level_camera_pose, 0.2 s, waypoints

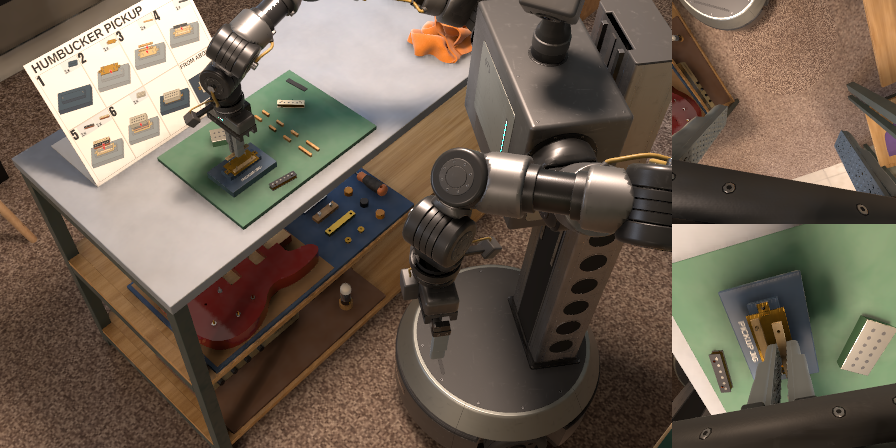R -250 1224 1209, 1 100 0, -70 0 71, 8. L 114 1008 634, 0 100 0, 13 0 -99, 110. Camera 1301, -2 78 63, 100 3 0
R438806552501600500430500571008 L528752408500600500513500401110

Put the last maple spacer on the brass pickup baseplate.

R437807552500600500429500571005 L529752409500600500514500401110
